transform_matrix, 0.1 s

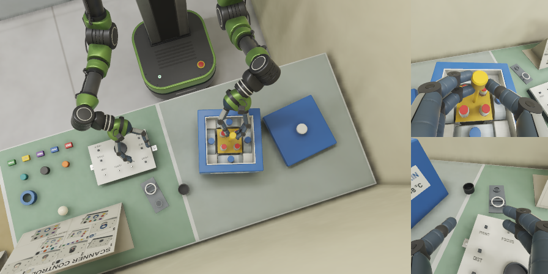R 667 -273 149, 77 29 -58, 35 -94 0, 69, tips 0 -44 146, 12 43 147, -12 42 147. L 726 75 302, 75 -33 -57, -37 -93 3, 14, tips 0 16 145, 12 -17 147, -12 -13 146. Base. Camera 858 -70 1350, -14 5 -99, 30 96 1
right matrix: 0.543 0.347 0.765 0.667 0.197 -0.938 0.285 -0.273 0.817 -0.004 -0.577 0.149; gripper: 0.069; thumb: 0.000 -0.044 0.146; index: 0.012 0.043 0.147; middle: -0.012 0.042 0.147
left matrix: 0.540 -0.374 0.754 0.726 -0.187 -0.927 -0.326 0.075 0.821 0.035 -0.571 0.302; gripper: 0.014; thumb: 0.000 0.016 0.145; index: 0.012 -0.017 0.147; middle: -0.012 -0.013 0.146
base: 0.000 0.000 0.000

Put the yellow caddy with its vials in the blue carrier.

right matrix: 0.542 0.347 0.765 0.667 0.198 -0.938 0.285 -0.273 0.817 -0.003 -0.577 0.150; index: 0.012 0.043 0.146; middle: -0.012 0.043 0.147
left matrix: 0.540 -0.373 0.754 0.726 -0.186 -0.927 -0.325 0.075 0.821 0.035 -0.570 0.282; gripper: 0.000; thumb: 0.000 -0.005 0.136; index: 0.012 0.006 0.137; middle: -0.012 0.001 0.140
